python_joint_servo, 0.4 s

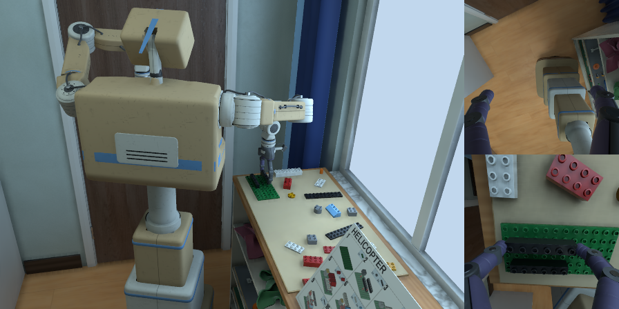R joints 74 43 -95 81 -72 -9 -74, 403 -348 921, 0 0 -100, -93 -37 0, 88, tips 0 -54 146, 0 52 146. L joints 121 19 -104 102 -80 27 -98, 374 167 1181, 0 0 -100, 0 -100 0, 126, tips 0 75 146, 0 -74 147. Torso joints 648. Base. Camera -1206 -382 1857, 88 10 -46, 13 -99 3
right.servo_j([1.284, 0.743, -1.657, 1.408, -1.252, -0.164, -1.299])
right.gripper.move(0.088)
right.move_thumb(0.000, -0.054, 0.146)
right.move_index(0.000, 0.052, 0.146)
left.servo_j([2.103, 0.336, -1.822, 1.789, -1.396, 0.469, -1.710])
left.gripper.move(0.126)
left.move_thumb(0.000, 0.075, 0.146)
left.move_index(0.000, -0.074, 0.147)
torso.move(0.648)
base.move(0.000, 0.000, 0.000)

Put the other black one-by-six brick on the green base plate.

right.servo_j([1.269, 0.728, -1.662, 1.380, -1.230, -0.169, -1.313])
right.gripper.move(0.074)
right.move_thumb(0.000, -0.017, 0.141)
right.move_index(0.000, -0.001, 0.134)
left.servo_j([2.103, 0.336, -1.822, 1.787, -1.396, 0.470, -1.712])
